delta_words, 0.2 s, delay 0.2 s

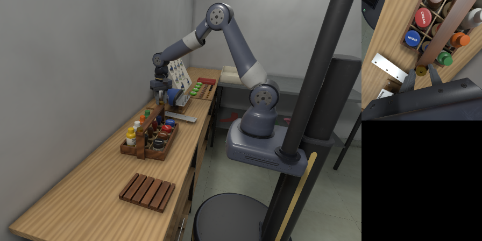R -86 406 1023, 1 100 0, -81 0 -58, 35. Base. Camera 564, 2 45 89, 100 -5 0

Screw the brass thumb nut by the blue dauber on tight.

R near 1 tipaway 0 close 35 B500500500
